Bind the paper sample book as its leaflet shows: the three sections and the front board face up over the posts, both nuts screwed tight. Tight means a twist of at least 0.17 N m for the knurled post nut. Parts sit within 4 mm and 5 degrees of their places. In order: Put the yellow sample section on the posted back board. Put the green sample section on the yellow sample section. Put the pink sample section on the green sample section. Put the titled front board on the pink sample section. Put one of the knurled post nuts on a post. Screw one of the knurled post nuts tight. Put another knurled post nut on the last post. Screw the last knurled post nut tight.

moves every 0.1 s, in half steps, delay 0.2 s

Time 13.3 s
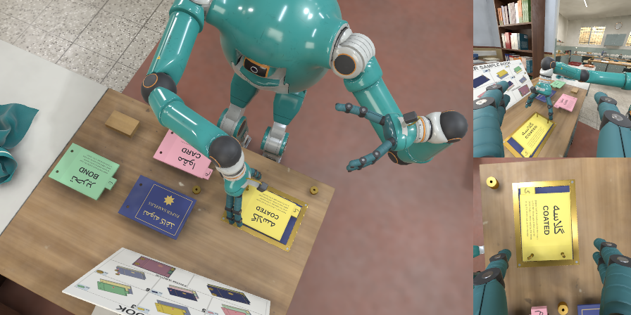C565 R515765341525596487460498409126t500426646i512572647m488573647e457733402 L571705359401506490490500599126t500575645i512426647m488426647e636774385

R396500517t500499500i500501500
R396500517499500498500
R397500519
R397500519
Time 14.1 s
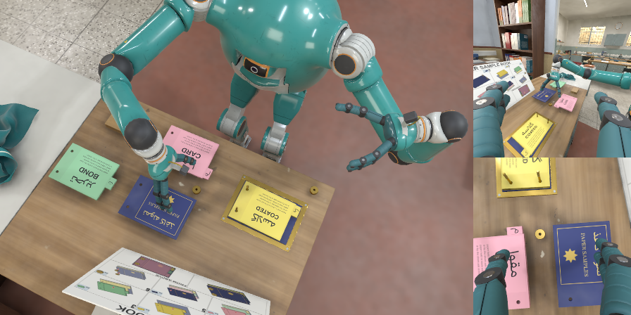C565 R469765349529595487459499409126t500425646i512574647m488574647e425737419 L571705359401506490490499599126t500575645i512426647m488426647e636774385

R397498519499500498500
R397500519499500498500
R396500517
R398500518499502498500
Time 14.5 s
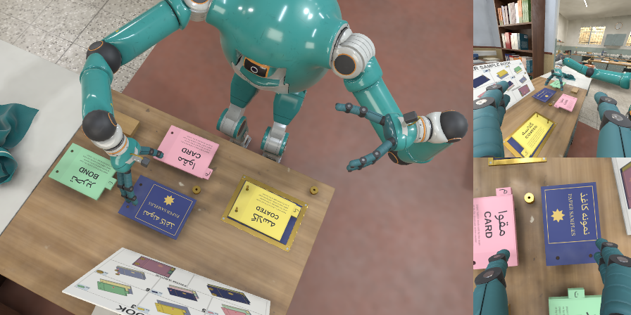C565 R447765353530595487459500409126t500425646i512574647m488574647e416737429 L571705359401506490490499599126t500575645i512426647m488426647e636774385

R398500518
R397500519
R398498518498500501500
R405500517497500499500
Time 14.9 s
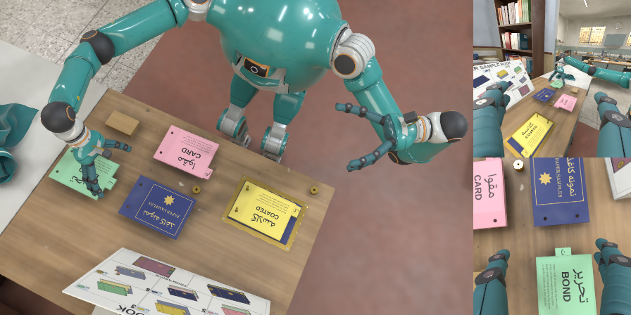C565 R424765357531594486459500409126t500425646i512574647m488574647e411735436 L571705359401506490490499599126t500575645i512426647m488426647e636774385

R423500514
R450500508
R477500503
hold
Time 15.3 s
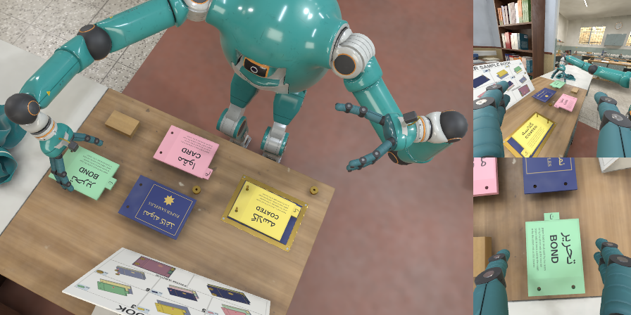C565 R405764361532594485459500409126t500425646i512574647m488574647e409731437 L571705359401506490490499599126t500575645i512426647m488426647e636774385

hold
R500500500
R500502500
R502512499
R503524501
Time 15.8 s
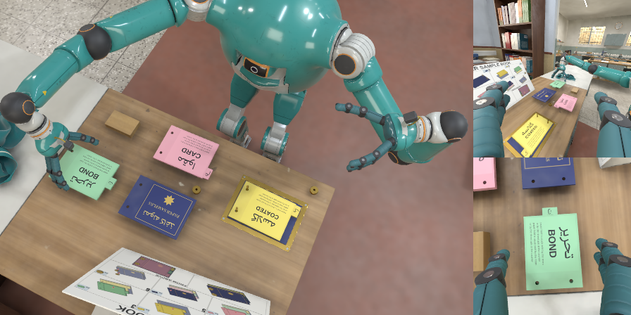C565 R403764361532594485459500409126t500425646i512574647m488574647e410730437 L571705359401506490490499599126t500575645i512426647m488426647e636774385

R504536500503500501500
R503542501
R503542501
R502534499
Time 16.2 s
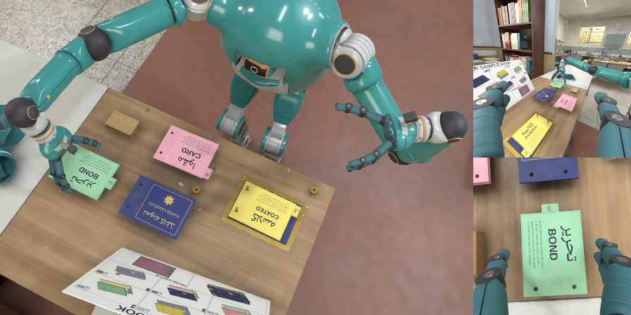C565 R404770361531594486459500409126t500425646i512574647m488574647e409733438 L571705359401506490490499599126t500575645i512426647m488426647e636774385

R500524500
R500516500
R500508500
hold
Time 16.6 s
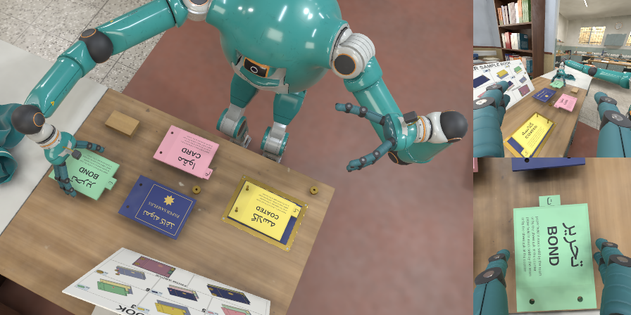C565 R404777361531594487459501409126t500425646i512574647m488574647e409737439 L571705359401506490490499599126t500575645i512426647m488426647e636774385

hold
Rt500504500i500496500m500496500
Rt500512500i500489500m500489500
Rt500507502i500495502m500495502
Rt500500499i500499499m500499499
Rt500503501i500497501m500496501
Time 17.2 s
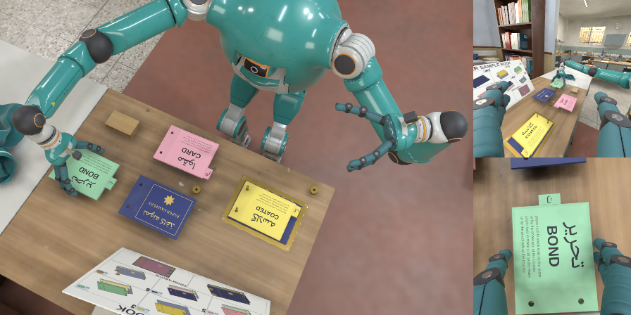C565 R404778361531594486459501409122t500430646i512569647m488569647e409737439 L571705359401506490490499599126t500575645i512426647m488426647e636774385

Rt500517503i500485502m500485502
Rt500530503i500477503m500476503
Rt500532503i500475503m500475503
R500498500t500532502i500474502m500474502
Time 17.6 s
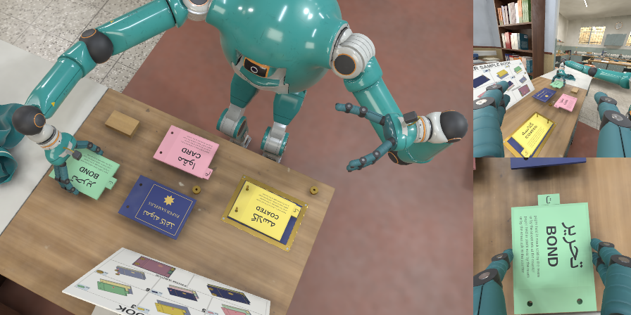C565 R404778361531594487459501409114t500434647i512565648m488564647e409737439 L571705359401506490490499599126t500575645i512426647m488426647e636774385

R500490500
R504478498
R519462497i500475502m500475502
R537452494t500530502i500477502m500477502
R562460490t500529502i500478502m500478502e504500495
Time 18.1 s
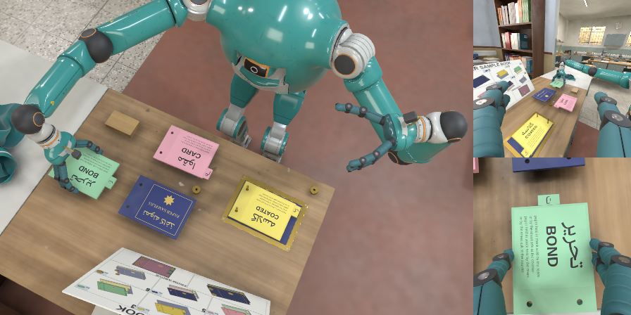C565 R404776361531594487459501409113t500434647i512564648m488564647e409736439 L571705359401506490490499599126t500575645i512426647m488426647e636774385

R584476487t500527502i500479502m500479502
R596490485t500526502i500480502
R600496483t500525503m500480503
R600500483t500523503i500482503m500482503
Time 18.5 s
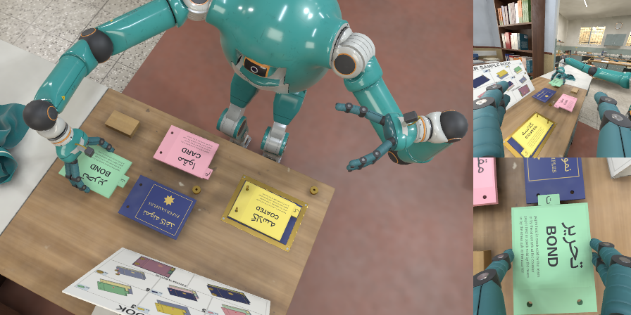C565 R417768359531594486459500409113t500434647i512564647m488564647e410736438 L571705359401506490490500599126t500575645i512426647m488426647e636773385

R600500483t500522503i500483503m500483503
R600500483t500521503i500484503
R600500483
R600500483m500483502
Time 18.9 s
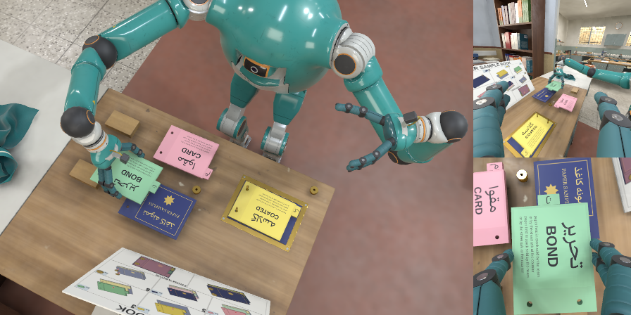C565 R439767355531594486459500409113t500434646i512564647m488564647e413738433 L571705359401506490490499599126t500575645i512426647m488426647e636773385

R600500483
R600498483
R600500483
R602500482
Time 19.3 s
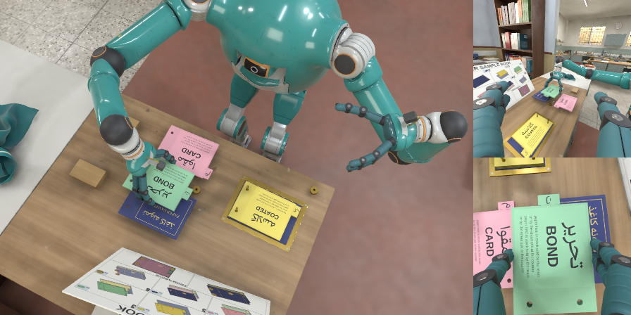C565 R462768351531594486459500409113t500434646i512564647m488564647e419740425 L571705359401506490490499599126t500575645i512426647m488426647e636773385

R600500483
R600498483e557504458
R600500483
R600500483
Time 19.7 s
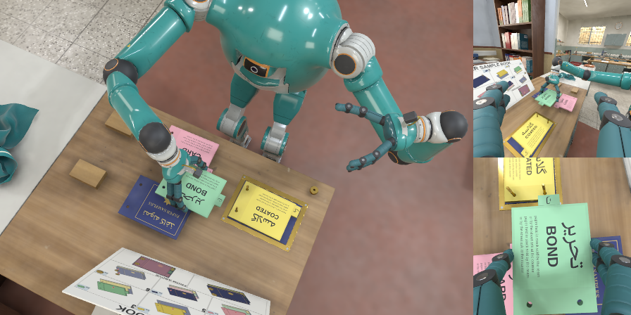C565 R484768347531594485459499409113t500434646i512564647m488564647e430740416 L571705359401506490490499599126t500575645i512426647m488426647e636773385

R600498483
R596502485
R592504485
R581508486
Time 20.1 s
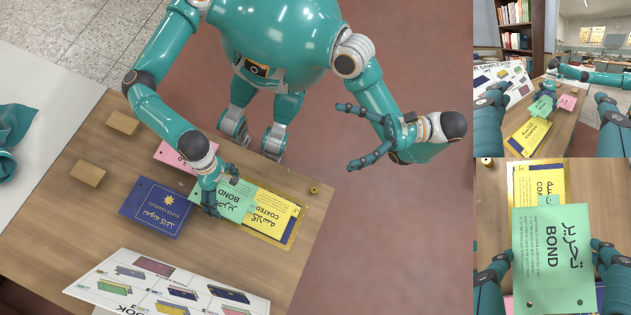C565 R506768343531594485459499409113t500434646i512564647m488564647e444739407 L571705359401506490490499599126t500575645i512426647m488426647e636773385

R567512489
R548512493
R528508494
R512504498
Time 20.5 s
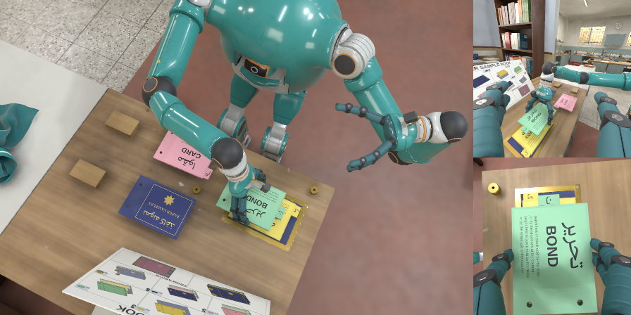C565 R524769341531594485459499409113t500434646i512564647m488564647e458737402 L571705359401506490490499599126t500575645i512426647m488426647e636773385

hold
hold
hold
R507500496
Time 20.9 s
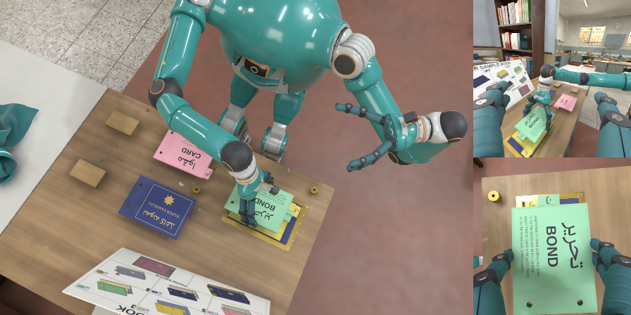C565 R528771340531594485459499409113t500434646i512564647m488564647e461737401 L571705359401506490490499599126t500575645i512426647m488426647e636774385

R512502493499498498500
R515506490 L500500500
R515510490499500498500
R511512494499500498500
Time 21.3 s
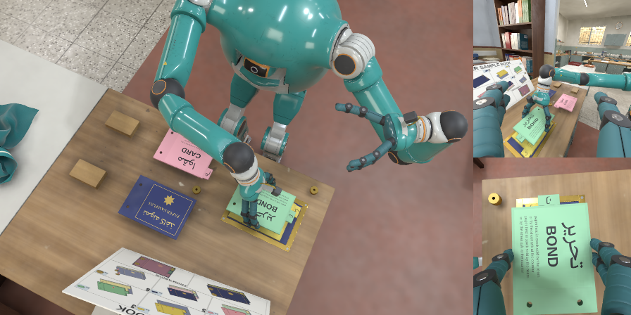C565 R530771339532594485460499409113t500434646i512564647m488564647e462737401 L571705359401506490490499599126t500575645i512426647m488426647e636774385

R504512498
R500514500
R500518500
R500522500
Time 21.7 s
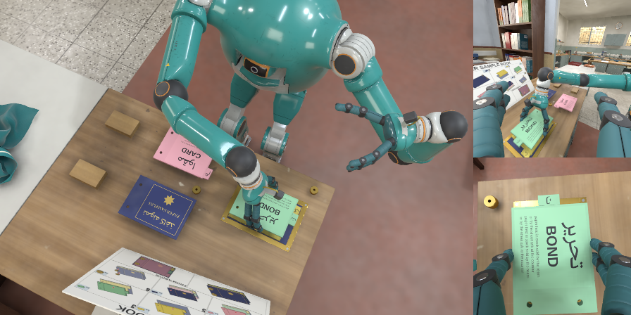C565 R532774338532593484460499409113t500434646i512564647m488564647e464738401 L571705359401506490490499599126t500575645i512426647m488426647e636774385

R500524500
R500520500
R500512500
R498506501
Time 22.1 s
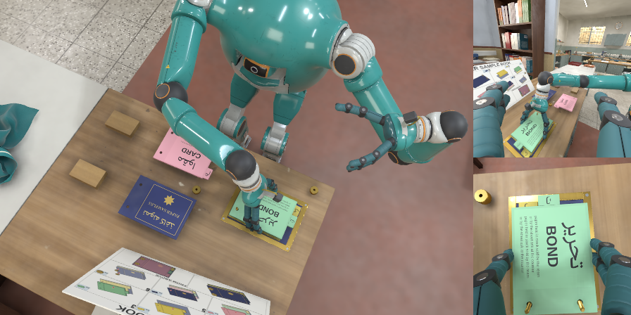C565 R532779338532593484460499408113t500434646i512564647m488564647e464741401 L571705359401506490490499599126t500575645i512426647m488426647e636774385

hold
hold
R500502500t500515503i500488502m500488503
Rt500505501i500496501m500496501
Rt500499500i500501500m500501500
